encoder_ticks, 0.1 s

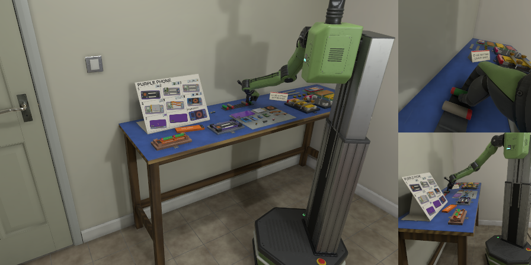R joints 1 45 58 -80 144, 288 -685 24, 18 -41 -90, -82 -57 9, 3, tips 15 34 124, 16 59 126, 7 44 67, -10 40 59. Torso joints 816. Base. Camera 506 1311 722, 7 -90 -44, -100 -8 1
2058,2565,2713,1143,3685,3,15,34,124,16,59,126,7,44,67,-10,40,59,816,0,0,2048

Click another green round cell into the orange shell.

2055,2569,2726,1131,3685,0,16,44,121,17,47,122,7,44,65,-10,41,57,815,0,0,2048
